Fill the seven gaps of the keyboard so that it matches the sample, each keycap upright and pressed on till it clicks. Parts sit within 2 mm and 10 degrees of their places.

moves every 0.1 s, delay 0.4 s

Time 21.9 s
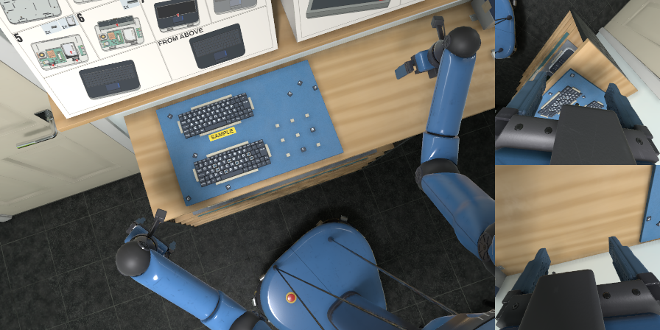C580 R616783368491599513404494473094e613752286 L434783250498597523422484560094e497754194

hold
B502500495
B508501484
B515503469
B521503455
B526503444
B530504437
B531504433
B530503434
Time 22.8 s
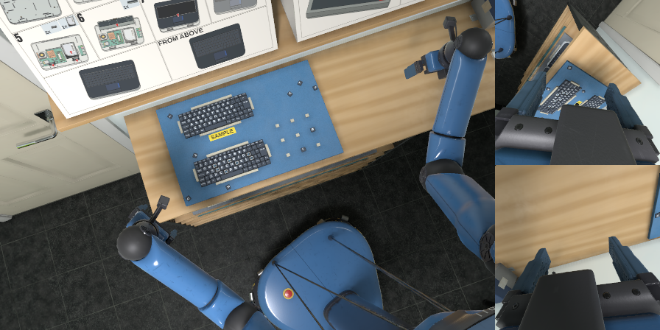C580 R627783368492599514402495482094e617752286 L436783266499597523427484567094e493754205

B527503441
B523503451
B517503463
B509502478
hold
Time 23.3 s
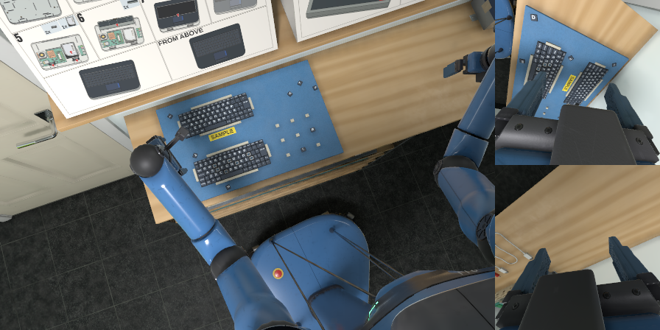C580 R656784364495599515400495506094e627752287 L446784312505597522446484582094e487754237

hold
hold
hold
hold
hold
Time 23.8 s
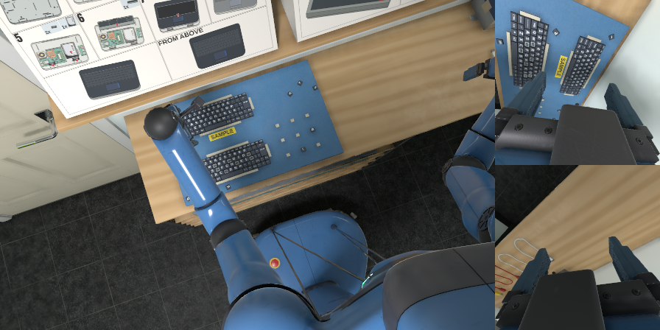C580 R665784361497599516401494513094e630752286 L451783324507597522452484586094e487754247

hold
hold
hold
hold
R500504500e500504500 L500504500e500504500
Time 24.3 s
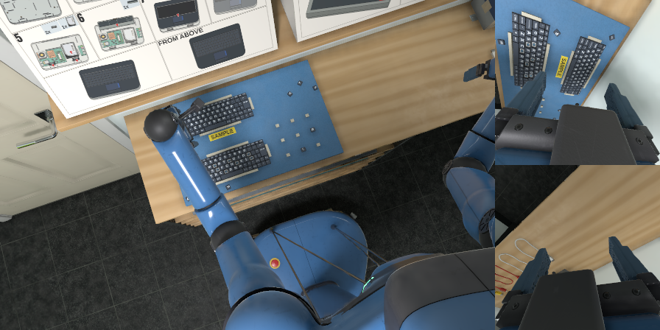C580 R665784361497599515401495513094e630752286 L451783324507597522452484586094e487754247

R500512500e500512500 L500512500e500512500
R500519500e500519500 L500519500e500519500
R500520500e500521500 L500520500e500521500
R500517500e500519501 L500517500e500519501
R500510500e500512501 L500510500e500512501
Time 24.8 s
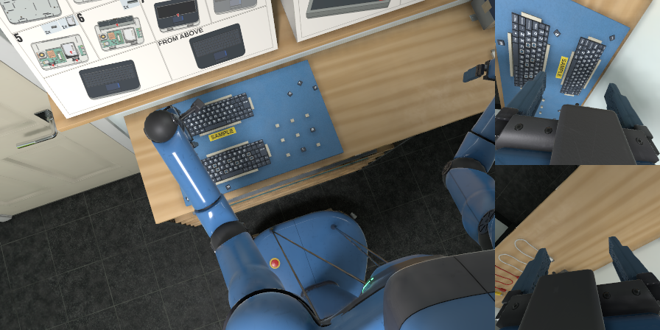C580 R665786361497599516401494513094e630754286 L451786324507597522452484586094e487756247

hold
hold
hold
hold
hold
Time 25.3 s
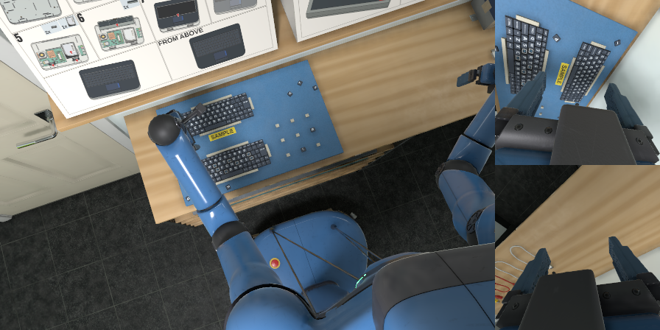C580 R665793361497599516401495513094e630762286 L451793324507597522452484586094e486764247

R493502501501494499460 L497500498500499500500
R486504502501488498460 L493500496500498500500
R477506502501481496460 L488500492500497500500
R470508503502475495500 L483500489500496500500
R463509504503469494500 L477500485500494500500
R459508504504465494460 L473500481500492500500
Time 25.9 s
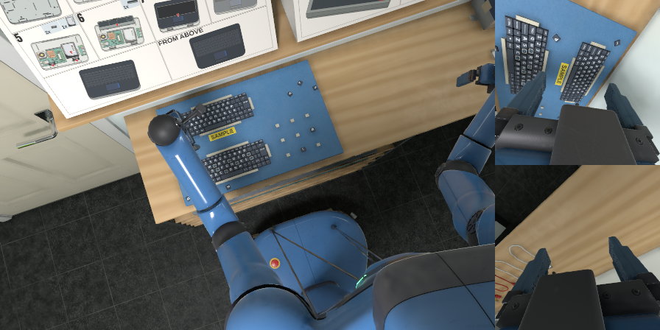C580 R663794361497599516400495507094e628763285 L450793324506597522451484586094e486764247

R458508503504463493460 L469500477500491500500
R458508503503463493471 L467499474500490500500
R458507503503463493500 L465499470500489500500
R459507502504464493500 L464500466500488500500
R460508501504464492500 L464500462500487501500
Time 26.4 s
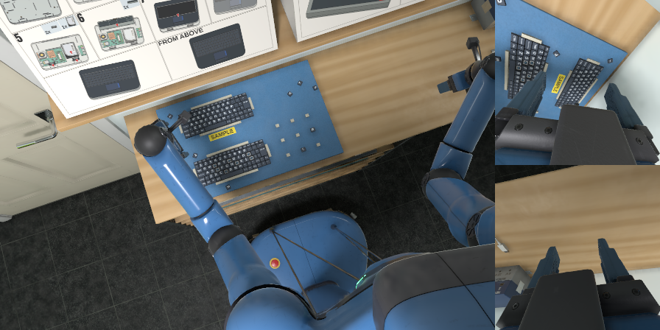C580 R644798363498598520412507453052e619767279 L439793315504597523442484580094e483764243

R462508501504463492500 L464500458500487501500
R466509501504463492500 L465500455499487500500
R470509502504464492500 L467500453499486500500
R472509504504464492500 L469500451500486500500
R473508507504464491500 L471500449500486500500
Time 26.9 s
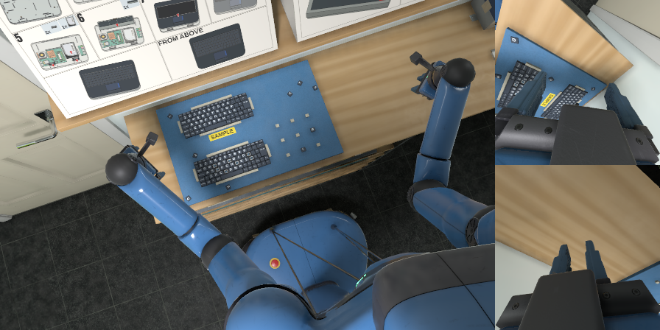C580 R621803364497597524465522409026e612769273 L420793297499597523425483564094e478765235

R471508510505463491500 L475500447499486500500
R468507512505463491500 L478500447499486501500
R464507511505464491500 L481500448499486501500
R460508509506464491500 L484500449500487500500
R458510508506464490500 L488499450500487500500
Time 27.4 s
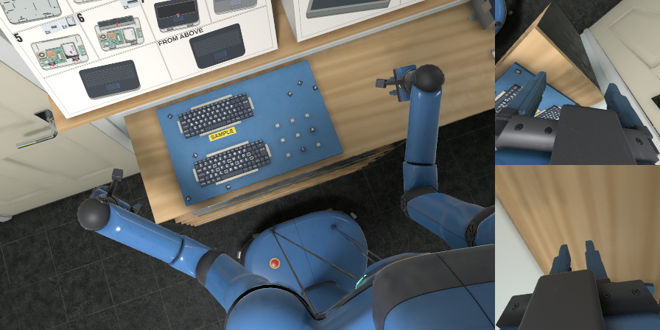C580 R605808366494596529535529411026e608770271 L403793269493597522411484543094e475766226

R457510508506464490500 L490499452499488500500
R457510507506464490500 L493500456499489500500
R456511506507464490500 L495500459500489500500
R455513506507465490500 L498500463500490500500
R455514506507466491500 L499500468499492500500
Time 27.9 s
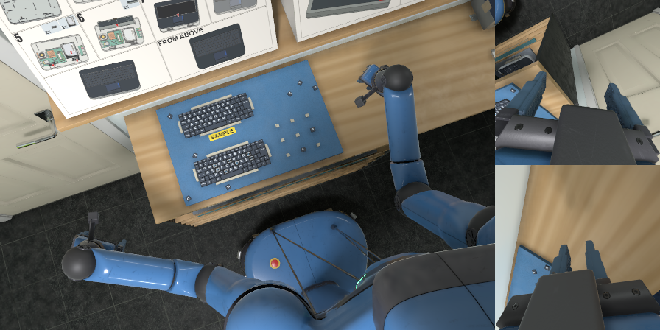C580 R583813371490594534588524459026e604769274 L395793241488597520403484519094e475766218

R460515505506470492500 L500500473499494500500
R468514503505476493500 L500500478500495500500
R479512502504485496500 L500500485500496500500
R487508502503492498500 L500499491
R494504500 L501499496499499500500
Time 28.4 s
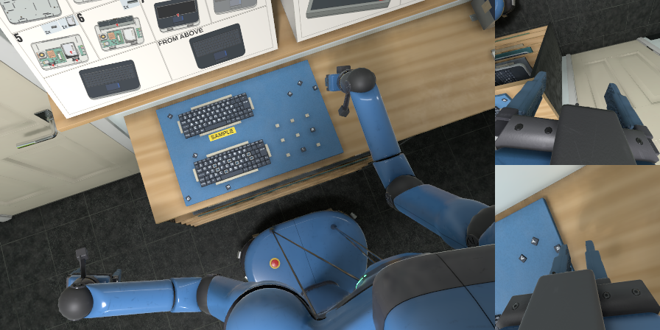C580 R559820374484592537597507525026e597767279 L393793220485597517401484501094e476767212

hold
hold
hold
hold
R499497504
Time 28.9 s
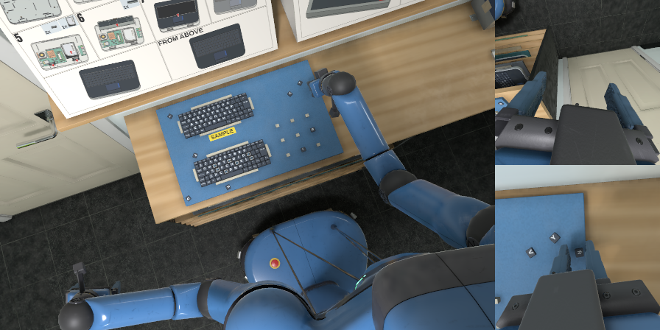C580 R550825375482591538590499545026e594766280 L394793214484597516401484496094e476767211

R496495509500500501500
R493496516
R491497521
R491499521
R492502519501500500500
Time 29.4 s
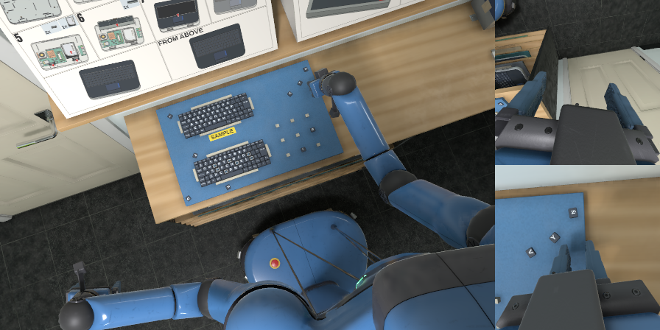C580 R549824376481590538590500544026e594765282 L394793214484597516401484496094e476767211

R494503513
R497502506
R499501502
hold
hold
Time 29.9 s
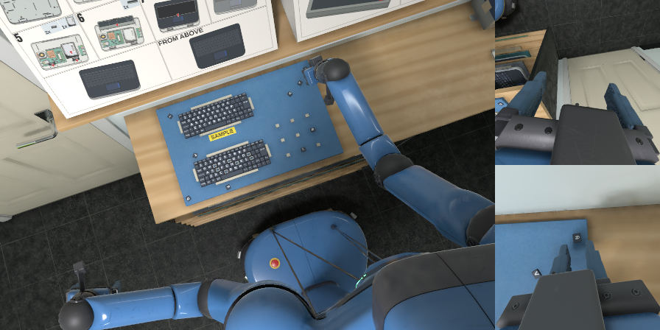C580 R545824386481590539590500544026e589759292 L394793215484597516401484496094e476767211

hold
R500499501
R499498503
R498498506
R497499507
R497500507
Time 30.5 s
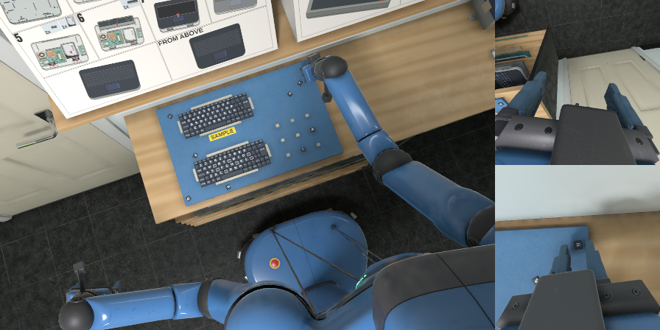C580 R544825387481590539590500544026e589759293 L394793214484597516401484496094e476767211

R497500507
R498501505
R499501502
hold
R500500500
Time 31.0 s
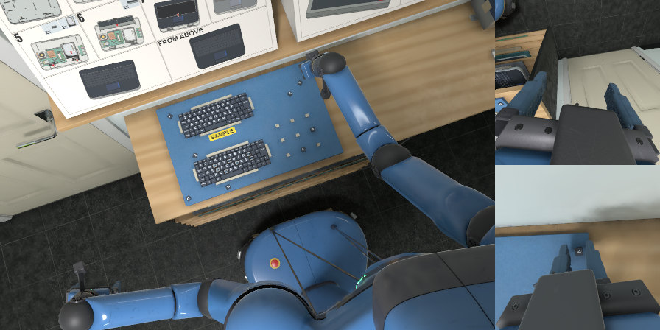C580 R543824390481590539590500544026e587756297 L394793214484597516401484496094e476767211

hold
hold
R500503500
R500507499501501501500
R500507499
R501505499500500500500
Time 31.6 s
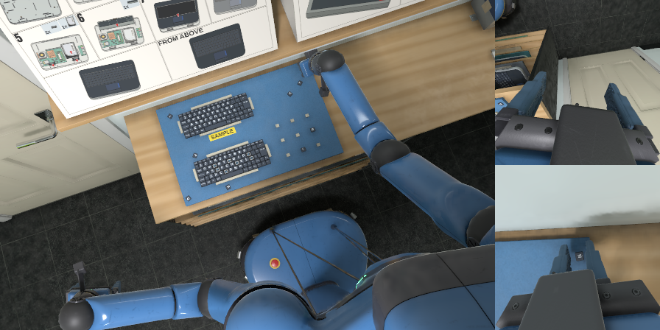C580 R542825391481590539590500544026e586755298 L394793214484597516401484496094e476767211

R500501501
hold
R500500500
R500500499500500500474
hold
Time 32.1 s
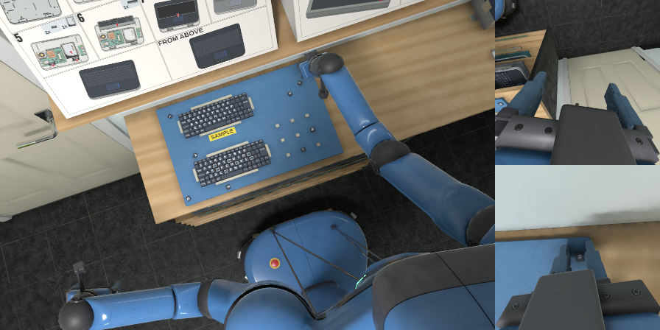C580 R542827391480590540590500544026e586755298 L394793214484597516401484496094e476767211

hold
hold
hold
hold
hold
hold
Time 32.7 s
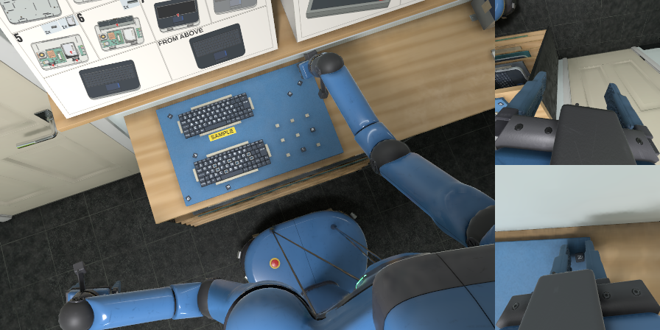C580 R542827391480590540590500544013e586755298 L394793214484597516401484496094e476767211

R501494500
R499487498500499500500
R492484488500494500500
R484484476500486500500
R474486460499478500500
R466487448499472499500
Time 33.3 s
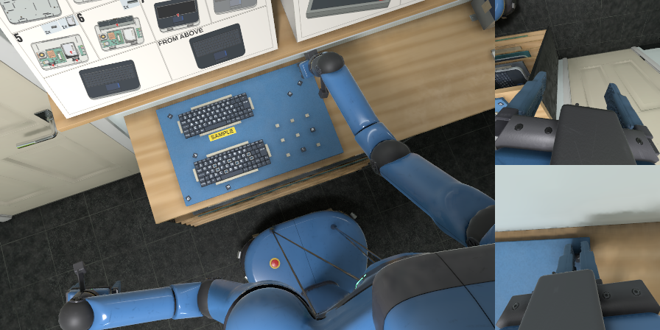C580 R542825391480590540590500544012e587756297 L394793215484597516401484496094e476767211

R463490443500469499500
R463494442499468500500
R463497441499467500500
R464499441499467500500
R464502441499468500500
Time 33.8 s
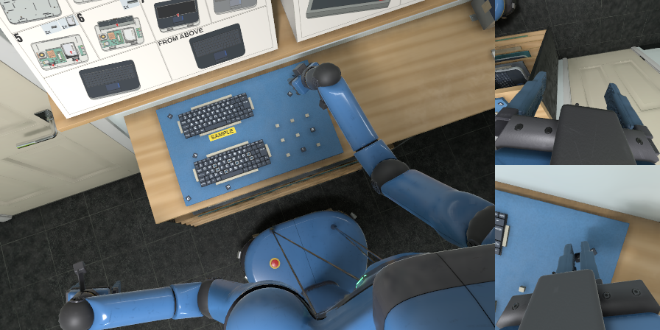C580 R528817368467590528564499577012e588763283 L394793214484597516401484496094e476767211

R464503441499469500500
R464506440500469499500
R466509442500470499500
R472511451499475500500
R478512463499482500500
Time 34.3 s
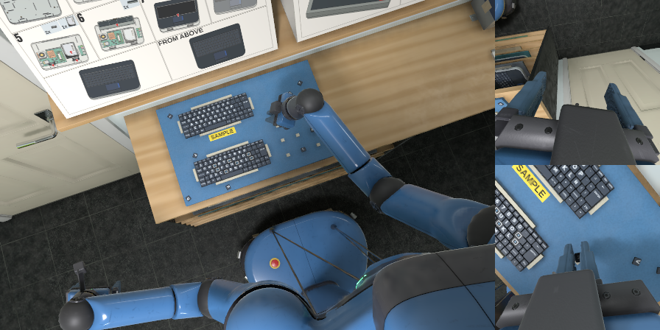C580 R509817336458591504509500600012e587766274 L394793215484597516401484496094e476767211

R486512477500490500500
R493509487500495500500
R498504494
R500501499
hold
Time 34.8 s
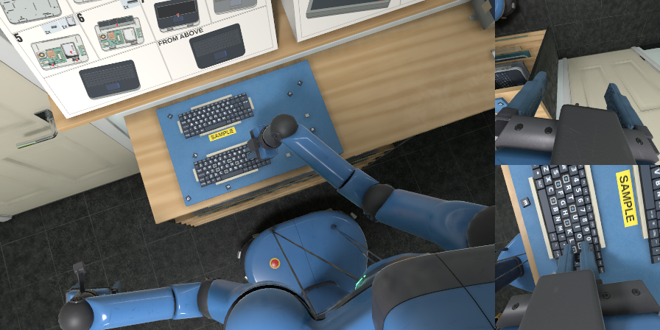C580 R496823313461591488469500595012e582766270 L393793214484597516401484496094e476767211

hold
R499502500
R499504501
R500504501
R500503500500500500510
R500502499500500500506
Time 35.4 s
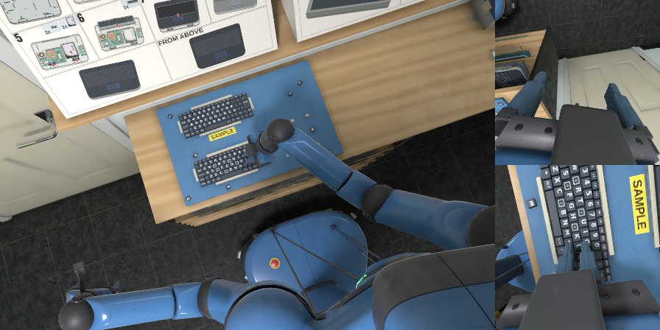C580 R495825311461591487468500595012e581765270 L394793214484597516401484496094e476767211

hold
hold
hold
hold
hold
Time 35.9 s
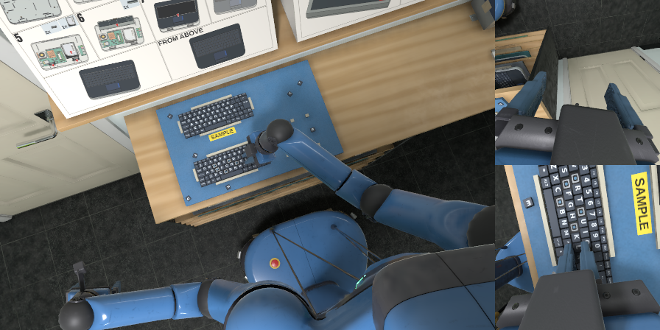C580 R495826311461591487468500595017e581765270 L394793214484597516401484496094e476767211

hold
R500497500
R500495500500500500481
hold
hold
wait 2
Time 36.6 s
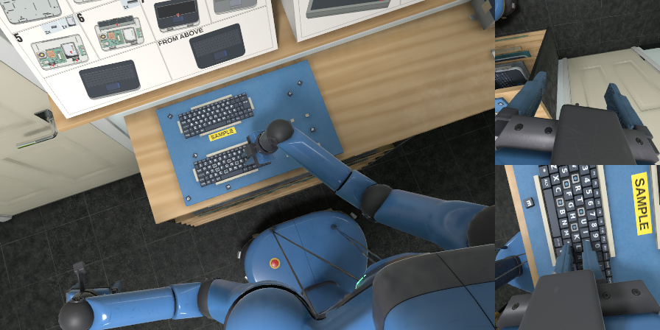C580 R495825311461591487468500595011e581765270 L394793214484597516401484496094e476767211

R500502501
R500504501
R500506501
R500506500
R501506500
hold
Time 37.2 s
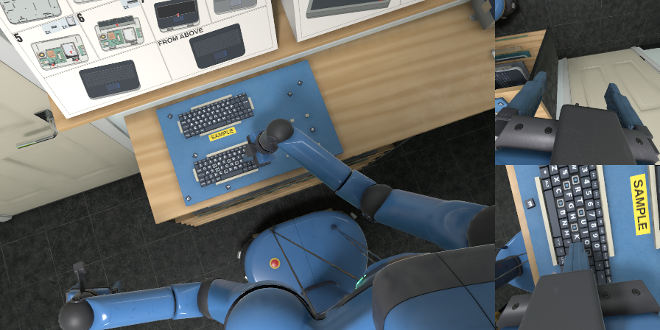C580 R495826311461591487468500595000e581765271 L394793214484597516401484496094e476767211

hold
R501496500
R502487502500500500528
R506482510500503501500
R513484520500507500500
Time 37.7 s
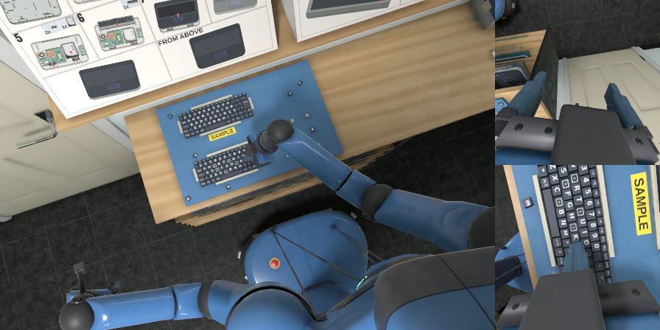C580 R495826311460591487468500595000e581765271 L394793214484597516401484496094e476767211

R521487532500512500500
R528489543500516501500
R531492548500517500500
R531495548500517500500
R531497548500518500500
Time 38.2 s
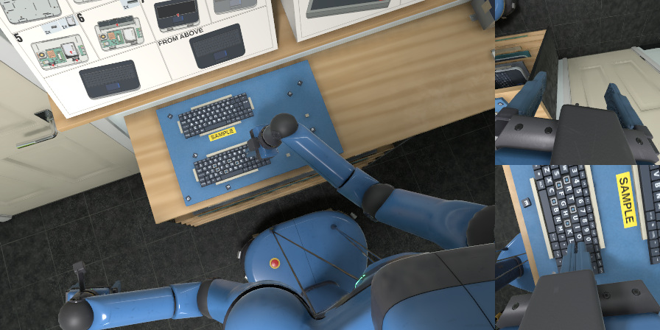C580 R499820318460591490475500597017e583766272 L393793214484597516401484496094e476767211

R531499548500518500500
R531501548500517500500
R531504548500517500500
R531506548501517500500 L500500500
R531509546501516500500
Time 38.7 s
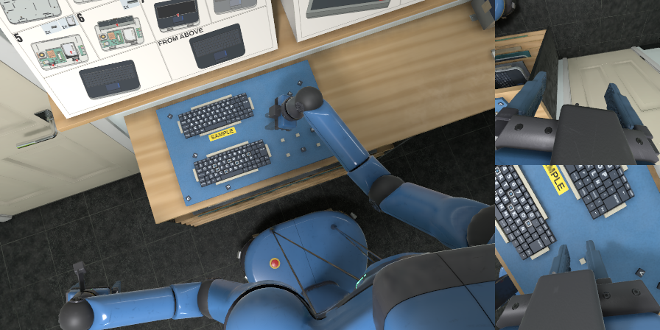C580 R515817344458590503508500600028e588765279 L394793215484597516401484496094e476767211

R526511538501513500500
R519512529500509500500
R512511518500506500500
R506508509
R502504503
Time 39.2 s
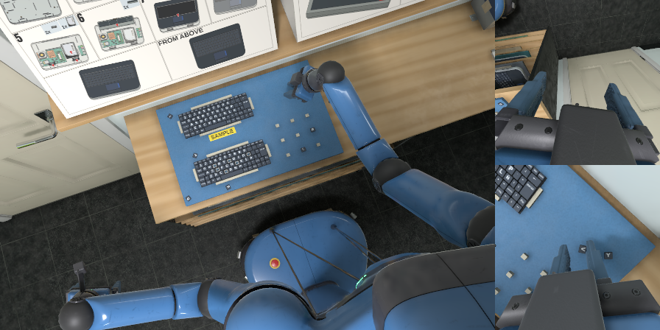C580 R531820371460590516538500593028e590760290 L394793215484597516401484496094e476767211

hold
hold
R500504499
R501508499
R500507500
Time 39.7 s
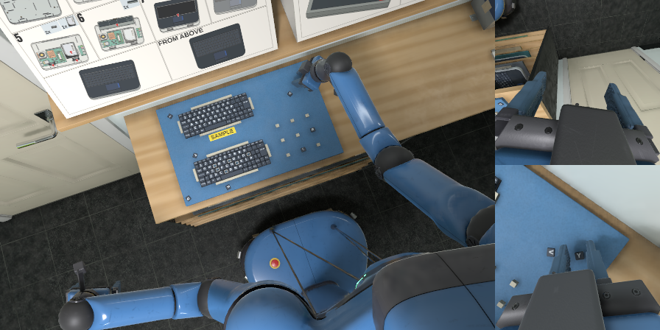C580 R536824378461590519544500590028e590758294 L393793214484597516401484496094e476767211

R500505500
hold
hold
R500500500501500500472
hold
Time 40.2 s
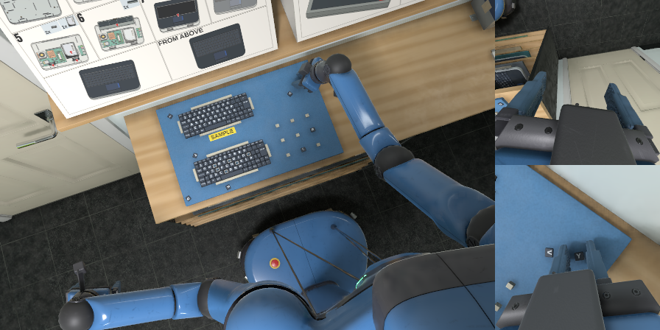C580 R536827378461590519544500590028e589758295 L394793214484597516401484496094e476767211

hold
hold
hold
hold
hold
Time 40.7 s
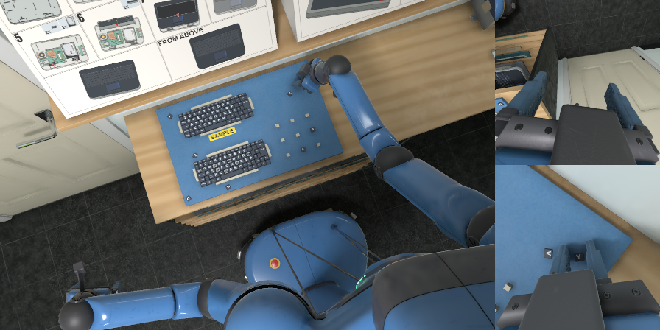C580 R536828378461590520544500590016e590758294 L394793214484597516401484496094e476767211

hold
R500493500
R499487498500501500500
R492484490499504500500
R482484480499507500500
R470485468500511500500
R461487458500515500500
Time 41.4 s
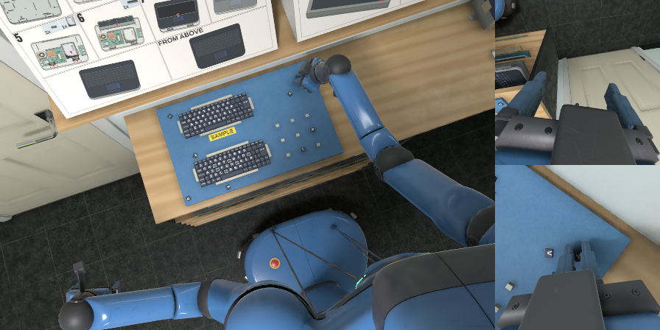C580 R536825377461590520545500589014e590759293 L394793215484597516401484496094e476767211

R457490454500517500500
R457493454500517500500
R457496454500517500500
R457499454500517500500
R457501454500516501500
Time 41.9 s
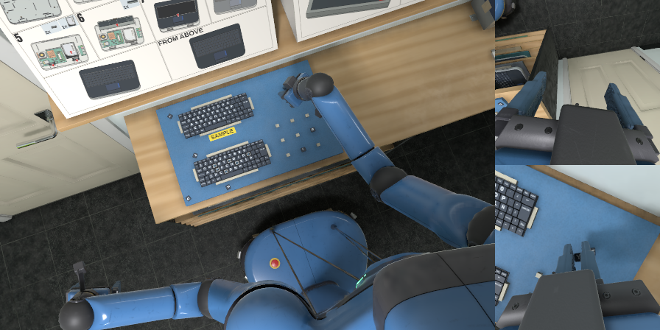C580 R519817359467590528564500577014e587765279 L394793214484597516401484496094e476767211

R458503454499516501500
R458506453499516500500
R459509454499516500500
R465511462500513500500
R473512471500509501500
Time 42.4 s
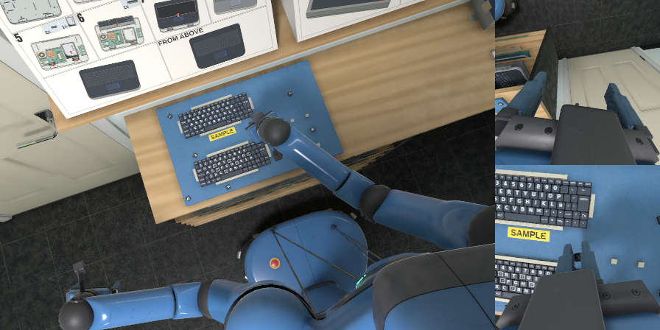C580 R496817333477590537585500553014e577764269 L394793215484597516401484496094e476767211

R484511481499505501500
R492508490499503500500
R497504496
hold
hold
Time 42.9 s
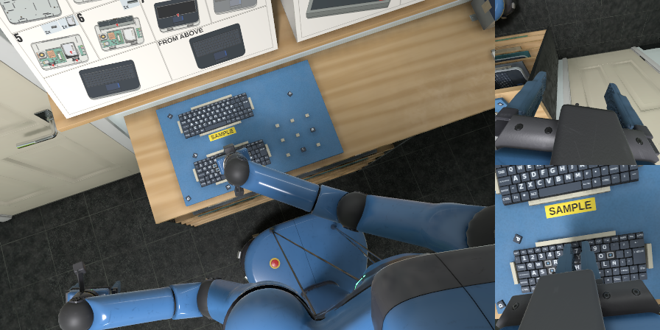C580 R480823314486590541594500534014e563759265 L393793214484597516401484496094e476767211

R500500500
hold
R500502500
R500504501500500501500
R500504501
R500504500500500500510
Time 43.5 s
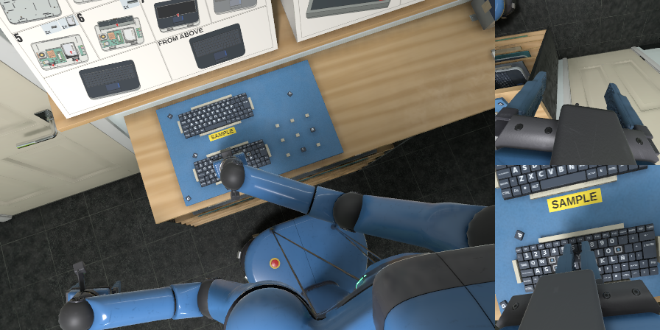C580 R479824313486590540595500533014e562758264 L393793214484597516401484496094e476767211

R500502500500500500506
hold
hold
hold
hold
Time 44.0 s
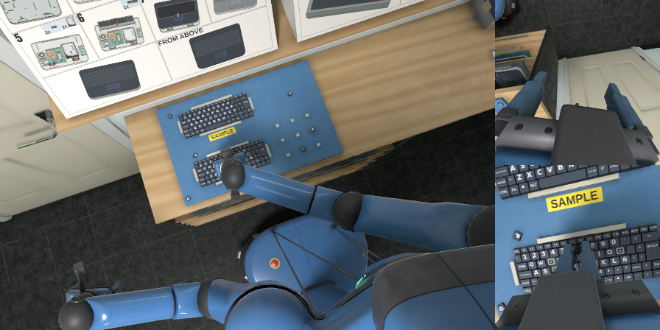C580 R479826313486590541595500533014e562758265 L394793214484597516401484496094e476767211

hold
hold
R500497500
R500496500500500500479
R500497500
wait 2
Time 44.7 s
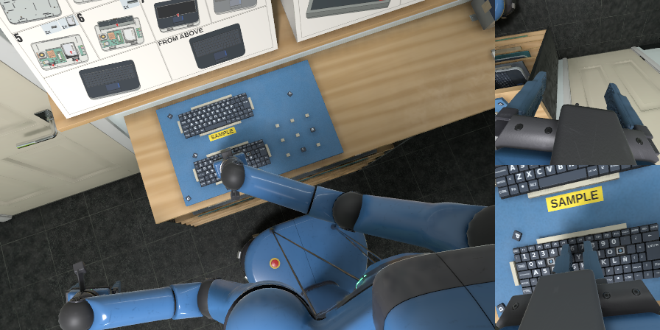C580 R479826313486590540595500533020e562758265 L393793214484597516401484496094e476767211

hold
hold
hold
R501502499
R501505499
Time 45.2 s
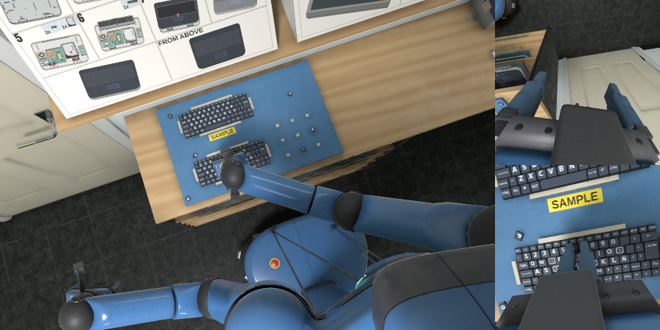C580 R479825313486590540595500533000e562758265 L393793214484597516401484496094e476767211

R500506500
R500507500
hold
hold
hold
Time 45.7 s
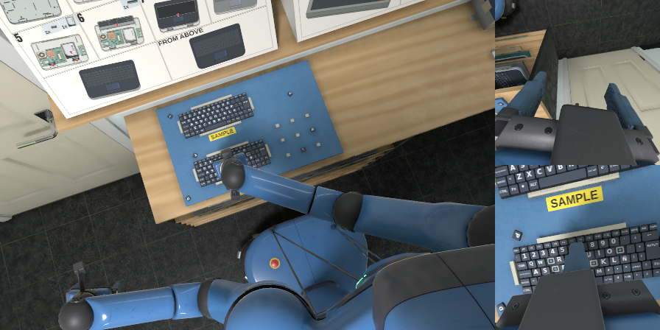C580 R479826313486590541595500533000e562758265 L394793214484597516401484496094e476767211

R500497501 L504502506499505501460
R501487501500500500540 L510504512498511503460
R510478502500501500540 L517507518497518504460
R523475503500503500540 L523509522497525505460
R539473505500507500540 L526511524496530507460
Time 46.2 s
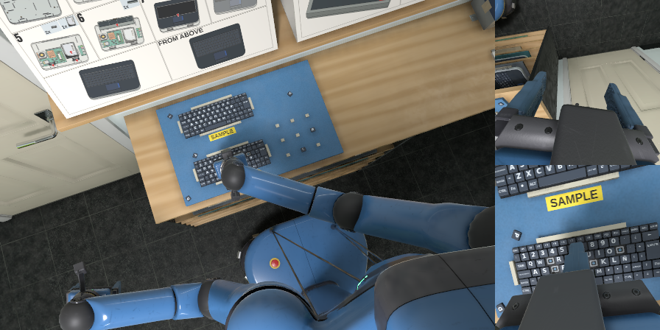C580 R479826313486590540594500533000e562758265 L394794215484597516401484499094e477767212

R553473507500509500540 L527513524495534508462
R560478509500510500529 L525513524494535508500
R562483509500510500500 L522513525494535508500
R563487509500510499500 L519512527495535508500
R564490509500511499500 L517512529495535508500
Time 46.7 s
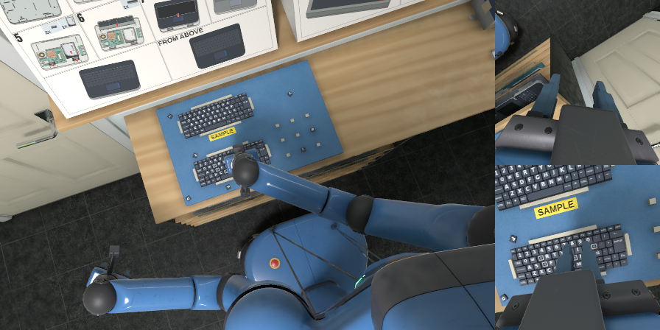C580 R495813315489590541597501524030e575765262 L406799227481597517416475547048e492771215

R564493508501511499500 L520512533494535508500
R565494508501511499500 L525512536494535508500
R566496509500511499500 L528512537495535509500
R566498509500511499500 L529513538495535509500
R565500509500510499500 L529514538495535509500
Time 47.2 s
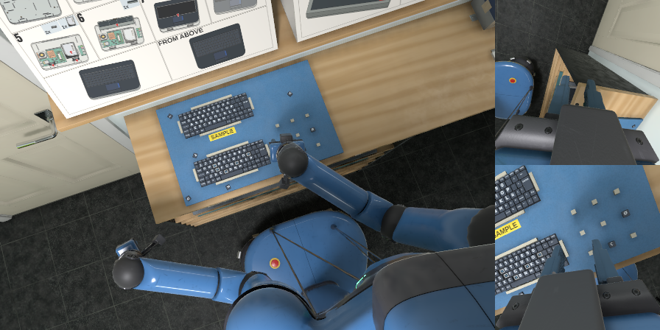C580 R529806321497590543600501506045e598771256 L417806243478596519468474591026e504772215

R563501508500510500500 L529515538496535510500
R554502507501509500500 L530518538496535510500
R543504505501506499500 L531519537495533510500
R529504503500504499500 L527519533496529508500
R516503502 L522518526498523506500
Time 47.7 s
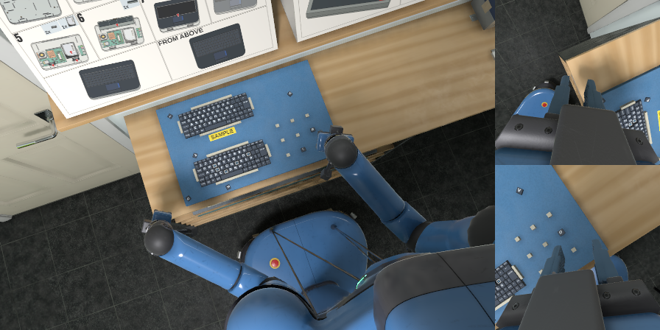C580 R564805326505591542599501486045e613772245 L432814265476594524537486592026e514772210

R507502502 L515514517499514504500
L508510510500507502500
L503505504
L501501501
hold
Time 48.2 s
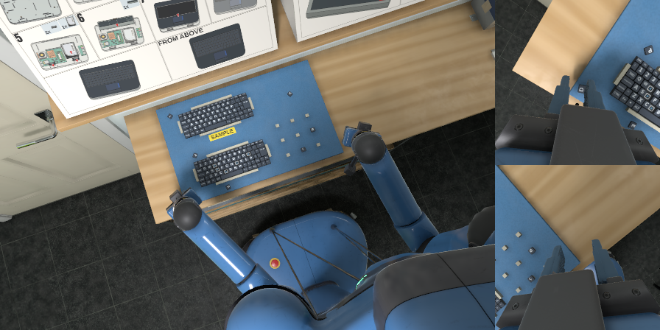C580 R578807328508590542598501480045e616772239 L445823281476593529576500565026e515772206

hold
R500500500 L500504500
L500508500499500500500
L500507500
L500504500
L500502500
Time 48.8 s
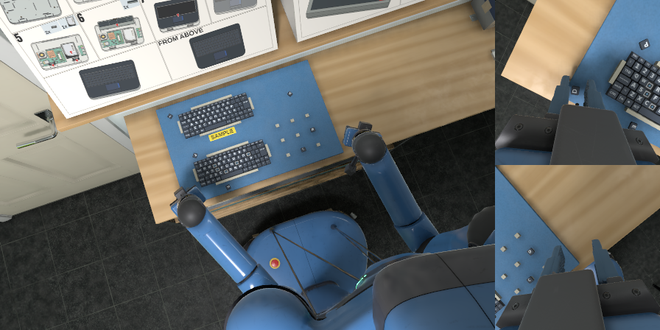C580 R578807328508590542598500480045e616772239 L446825282476592530578500563026e515772206

hold
hold
L500500500500500500474
hold
hold
